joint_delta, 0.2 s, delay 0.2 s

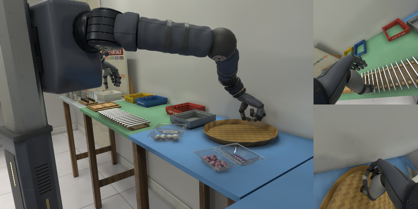R joints 76 50 -103 73 48 -69 104, 614 -451 33, 0 0 -100, 45 -89 0, 4, tips 18 33 106, 19 59 109, 7 44 67, -10 40 60, -21 40 54. L joints 80 69 -88 142 46 -78 78, 420 220 185, 0 0 -100, -100 0 0, 60, tips 15 -10 124, 21 -84 125, 4 -84 125, -12 -85 122, -27 -87 109. Torso joints 697. Camera -387 -807 352, 73 65 -22, 66 -75 -5

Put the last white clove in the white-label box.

R536593474689448524451496t500502499i501495497m500500497r500501499l500501498 L498500498499497501501500t500500500i500500500m500500500r500500500 T501
